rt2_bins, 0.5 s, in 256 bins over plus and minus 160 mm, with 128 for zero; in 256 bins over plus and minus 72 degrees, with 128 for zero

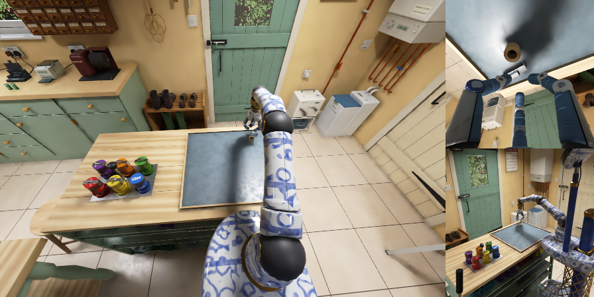R 721 -91 91, 15 -3 -99, 81 57 10, 34, tips 0 -25 147, 22 12 146, -22 13 146. Base. Head -4 50. Camera 17 145 743, 64 -5 -77, -8 -100 0

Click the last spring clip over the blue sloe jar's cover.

0 133 119 120 128 128 128 194 128 128 128 128 128 128 128 128 128 128 128 128 128 128
